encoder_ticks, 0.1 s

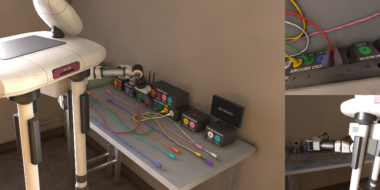R joints -45 87 86 106 -74 -79 -41, 801 -92 897, 34 -13 -93, 34 94 0, 12. Torso joints 612. Base. Camera -817 -965 1729, 80 45 -40, 51 -86 6
1531,3033,3023,3255,1206,1153,1579,12,612,0,0,2048

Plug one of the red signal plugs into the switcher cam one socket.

1541,3032,3022,3240,1209,1157,1586,0,612,0,0,2048
